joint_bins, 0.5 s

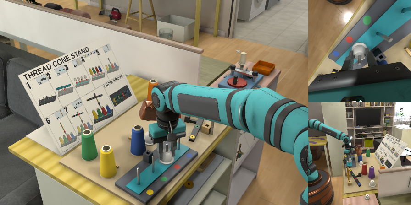R joints -1 1 111 0 68 10, 646 6 61, 0 0 -100, 17 99 0, 34. Camera -101 484 820, 73 -42 -53, -50 -87 0

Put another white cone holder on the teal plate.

128 127 125 128 132 128 118
